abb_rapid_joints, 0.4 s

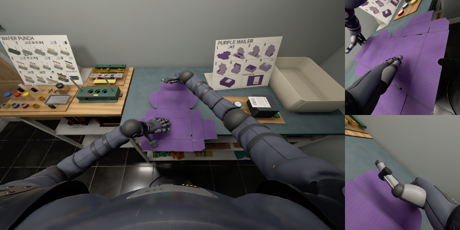R joints 53 6 -52 55 18 -50 35, 732 -35 916, 17 3 -99, 97 17 17, 0, tips 115 44 45, 20 35 107, 5 38 106, -10 35 101, -33 99 105. L joints 15 37 -48 124 26 -73 19, 378 89 875, -7 6 -100, -76 64 9, 33, tips 56 -104 74, 27 -145 95, 4 -158 96, -18 -146 96, -40 -122 85. Torso joints 788. Base. Head 0 57. Camera 119 0 1486, 54 0 -84, 0 -100 0
T_ROB_R: MoveAbsJ [53.1,5.9,-52.2,54.8,17.5,-49.9,34.8], vmax, fine, tool0;
T_ROB_R: g_MoveTo 0.0;
T_ROB_R: Set_thumb [115.4,44.3,44.6];
T_ROB_R: Set_index [19.6,35.1,106.7];
T_ROB_R: Set_middle [5.0,37.7,105.6];
T_ROB_R: Set_ring [-10.1,34.9,100.8];
T_ROB_R: Set_little [-32.7,98.8,105.2];
T_ROB_L: MoveAbsJ [14.8,36.6,-48.5,124.1,25.9,-72.7,18.8], vmax, fine, tool0;
T_ROB_L: g_MoveTo 32.9;
T_ROB_L: Set_thumb [55.6,-103.9,74.5];
T_ROB_L: Set_index [27.1,-145.3,95.1];
T_ROB_L: Set_middle [4.2,-158.4,95.8];
T_ROB_L: Set_ring [-17.8,-145.9,95.9];
T_ROB_L: Set_little [-39.7,-122.5,85.2];
Set_torso [787.7];
Set_base [0.0,0.0,0.0];
Set_head [-0.1,57.1];

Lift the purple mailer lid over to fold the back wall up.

T_ROB_R: MoveAbsJ [52.7,5.1,-52.7,51.9,17.0,-47.3,35.1], vmax, fine, tool0;
T_ROB_R: Set_index [19.6,35.7,107.4];
T_ROB_R: Set_middle [5.0,38.0,106.1];
T_ROB_R: Set_ring [-9.4,37.3,103.2];
T_ROB_R: Set_little [-32.8,99.0,105.4];
T_ROB_L: MoveAbsJ [14.7,35.5,-49.6,120.6,25.9,-72.1,17.9], vmax, fine, tool0;
T_ROB_L: g_MoveTo 17.3;
T_ROB_L: Set_thumb [55.7,-104.2,74.6];
T_ROB_L: Set_index [26.1,-143.7,96.6];
T_ROB_L: Set_middle [5.3,-148.7,106.4];
T_ROB_L: Set_ring [-17.8,-143.8,99.1];
T_ROB_L: Set_little [-39.7,-122.4,85.8];
Set_torso [802.4];
Set_base [-0.2,0.0,0.0];
